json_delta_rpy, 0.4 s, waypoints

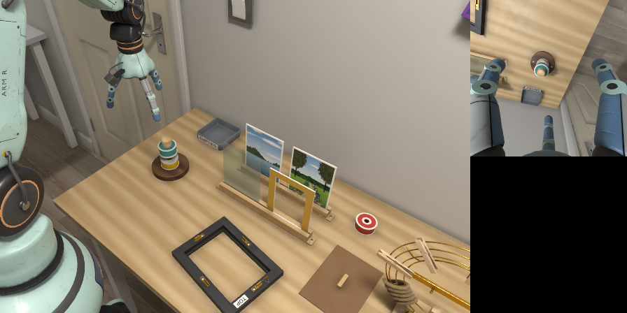R 349 244 269, 0 0 -100, 0 100 0, 142, tips 0 -82 147, 71 41 147, -71 41 147. Base. Camera 51 -582 841, 43 60 -67, 81 -59 -1

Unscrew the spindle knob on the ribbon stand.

{"arm": {"position": {"x": 3.6, "y": -1.3, "z": -7.6}, "rotation": {"roll": 0.0, "pitch": 0.0, "yaw": -7.8}, "grip": 0.87, "thumb": {"thumb_x": 0.0, "thumb_y": 12.0, "thumb_z": 0.0}, "index": {"index_x": -10.0, "index_y": -6.0, "index_z": 0.0}, "middle": {"middle_x": 10.0, "middle_y": -6.0, "middle_z": 0.0}}}
